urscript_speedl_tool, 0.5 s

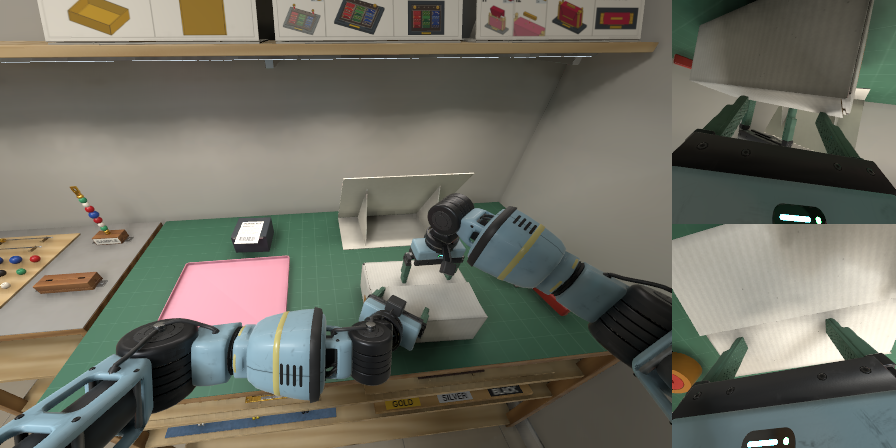R 237 510 423, 0 100 4, -100 0 -9, 110. L 154 500 336, 48 47 74, -84 1 55, 95. Base. Camera 627, 0 62 78, 100 0 0

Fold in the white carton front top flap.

speedl(in_tool([0.000, 0.000, 0.000, 0.00, 0.00, 0.00]), a=5) # right
rq_move(0) # right
speedl(in_tool([-0.018, 0.063, 0.031, -0.01, 0.00, -0.01]), a=5) # left
rq_move(70) # left
set_base([0.000, 0.000, 0.000])
